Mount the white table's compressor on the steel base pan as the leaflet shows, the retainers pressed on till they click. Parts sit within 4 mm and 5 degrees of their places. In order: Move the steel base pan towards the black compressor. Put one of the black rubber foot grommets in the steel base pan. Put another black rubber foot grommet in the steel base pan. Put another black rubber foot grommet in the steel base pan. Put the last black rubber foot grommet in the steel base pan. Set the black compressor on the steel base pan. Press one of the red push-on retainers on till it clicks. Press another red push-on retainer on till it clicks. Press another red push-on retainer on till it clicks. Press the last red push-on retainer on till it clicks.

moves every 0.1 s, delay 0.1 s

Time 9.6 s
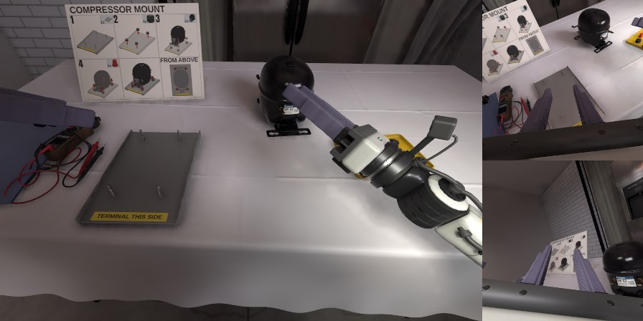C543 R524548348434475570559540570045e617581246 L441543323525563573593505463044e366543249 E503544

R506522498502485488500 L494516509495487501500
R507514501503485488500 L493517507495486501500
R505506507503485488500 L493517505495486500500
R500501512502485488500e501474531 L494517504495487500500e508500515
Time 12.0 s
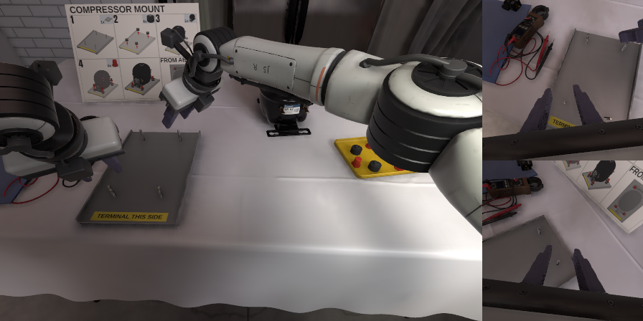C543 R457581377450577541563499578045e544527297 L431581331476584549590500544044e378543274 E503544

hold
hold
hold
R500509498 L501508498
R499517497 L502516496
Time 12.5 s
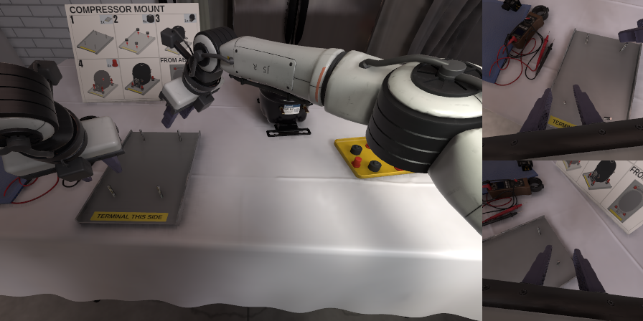C543 R457581377450577541563500578045e543527297 L431581331476584549590500544044e378543274 E503544

R500520498 L502519497
R500519499 L501518498
R500517500 L500517499
R500515499 L500516500
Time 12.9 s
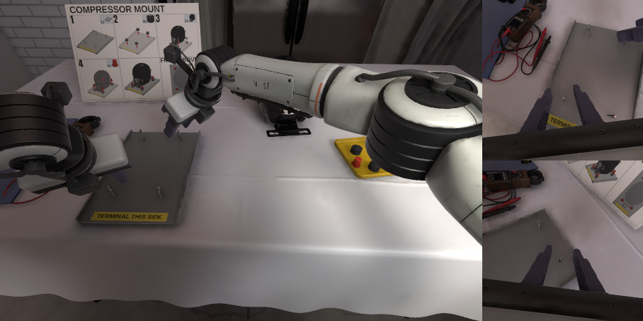C543 R457589376450577541563500578045e544530297 L431589330476584549590500544044e378546273 E503544

R500509500 L500510500
hold
hold
hold
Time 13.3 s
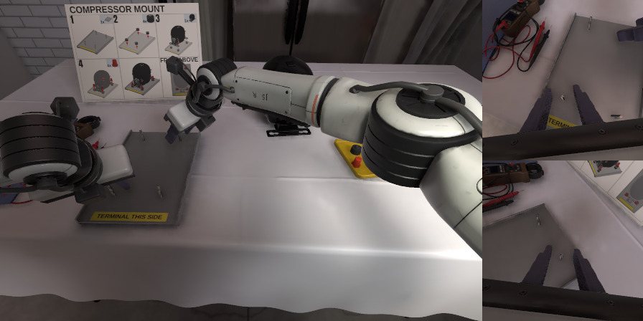C543 R456593376450577541563500578045e544533297 L431593330476584549590500544044e377548272 E503544

R500500500500500500460 L500499500500500500460
R500500500500500500460 L500499500500500500460
R500500500500500500460 L500500500500500500460
L500500501500500500460
L500500500500500500479
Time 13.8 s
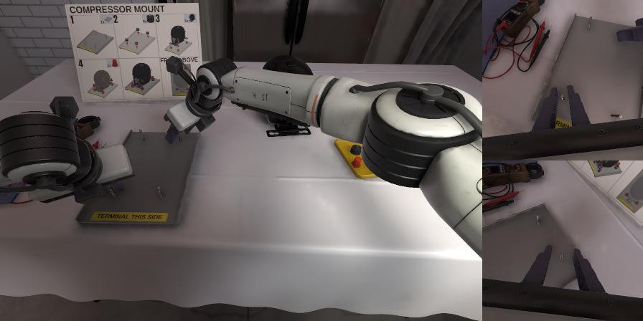C543 R456593376450577541563500578038e544533297 L431593330476584549590500544010e377548272 E503544

R500500500500500500473
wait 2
R501498501 L500498500
R501495501 L500495500
R502490500 L500490501
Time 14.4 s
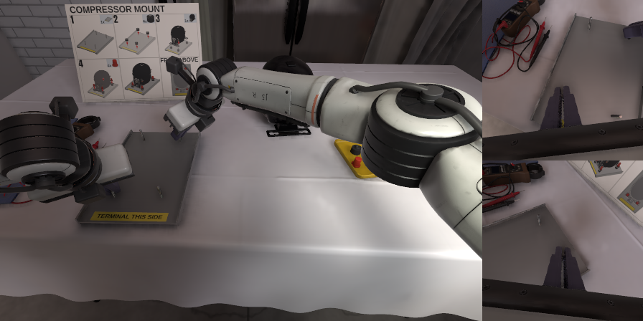C543 R456593376450577540563500578006e544533297 L431593329476584549590500544005e377548272 E503544

R503484500 L500484501
R504480499 L500481501501502500500
R507483496501500500500 L499483501501504500500
R512485494500501500500 L498488503501505501500
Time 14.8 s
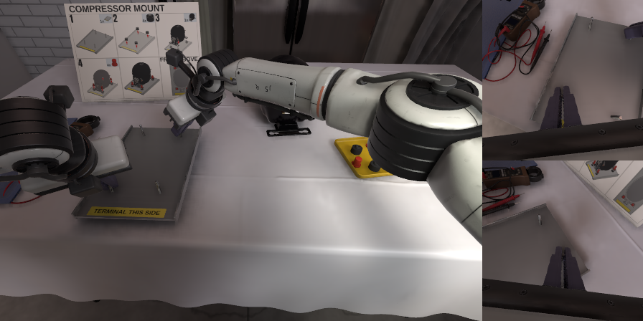C543 R457589376450577540563500578006e546530297 L431589330477584549590500543005e377546272 E503544

R516490492500501500500 L499492505501507501500
R519494490500502500500 L499495506500509500500
R522496487 L498497508500511500500
R525496484500502500500 L499497512500512500500
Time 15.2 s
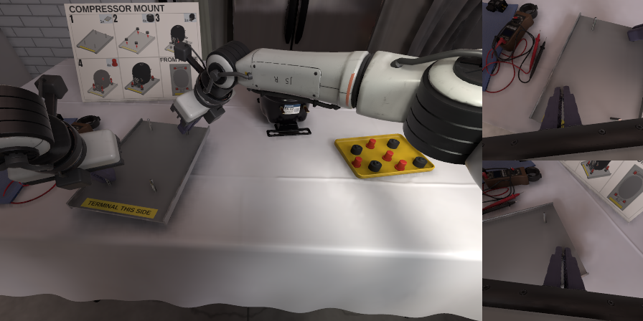C543 R464586373452577542565500576006e555525298 L431586332483584551595500532006e375544269 E503544

R528496480500503501500 L500496515500514500500
R529496477500503501500 L503496517501516500500
R528496474499503501500 L505494518501517500500
R525497472499503501500e529481490 L507494521501517500500
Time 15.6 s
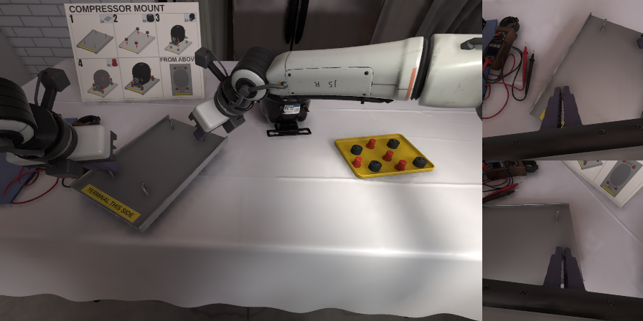C543 R476586365454577545568499573006e569517296 L431586339494584554599500510006e372543264 E503544

R523497472499503501500e526482489 L510495523501517500500
R521497471499503501500e523484489 L514497522500518499500
R518496470499503501500 L516496522500518499500
R515496470499503501500 L519496523501518500500
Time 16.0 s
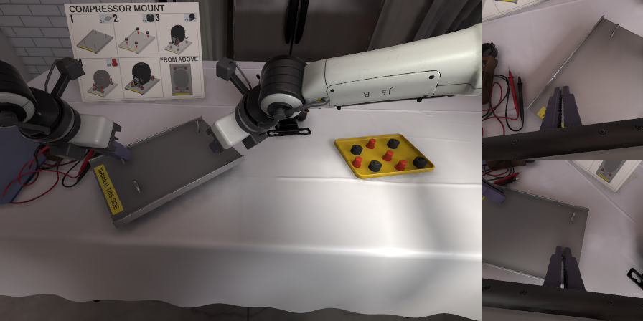C543 R486586353456577547572499569006e580509292 L435586349509584553599500483005e373543265 E503544

R512497471499503501500 L522496523501518500500
R509497472499503502500 L524496522501518500500e513501519
R506497472500503502500 L527496521502518500500e515502520
R503497473500503501500 L530496519502517500500e518502522
